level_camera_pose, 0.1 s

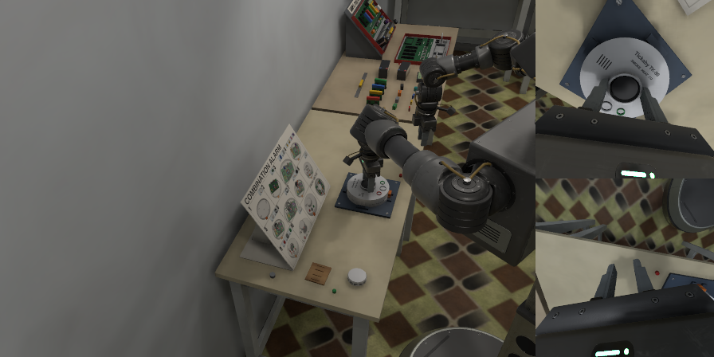R 489 1120 1474, 0 100 0, 4 0 -100, 30. L 260 1168 1303, 0 100 0, -11 0 99, 57. Base. Camera 1227, -6 65 76, 100 9 0
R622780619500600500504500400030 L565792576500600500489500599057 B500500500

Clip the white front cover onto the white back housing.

L565794576500600500489500599048
